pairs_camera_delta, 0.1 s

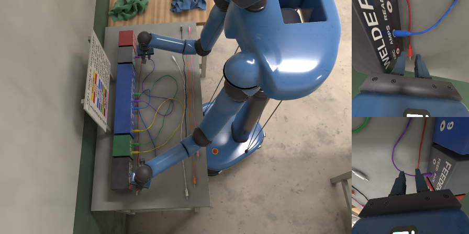R -183 -364 1694, -7 23 97, -99 13 -10, 27. L -191 349 1421, -22 44 87, 96 26 11, 27. Base. Camera 2343, -6 -38 -92

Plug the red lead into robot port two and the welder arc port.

R: position x=-13 y=-32 z=+24 rotation rx=+0.6 ry=+2.8 rz=+8.0 | L: position x=+0 y=+6 z=+0 rotation rx=+0.1 ry=-4.3 rz=-6.6 | base forward=+0 left=+0 turn_left=+0.0
